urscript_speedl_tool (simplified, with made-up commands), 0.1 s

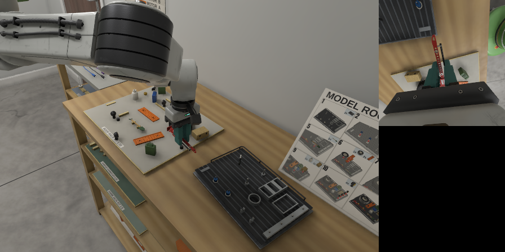R -6 539 646, 0 100 0, -82 0 -58, 16. Base. Camera 649, 2 60 80, 100 -3 0

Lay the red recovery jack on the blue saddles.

speedl(in_tool([0.293, -0.050, -0.004, -0.01, -0.02, 0.09]), a=5)
rq_move(234)
set_base([0.000, 0.000, 0.00])
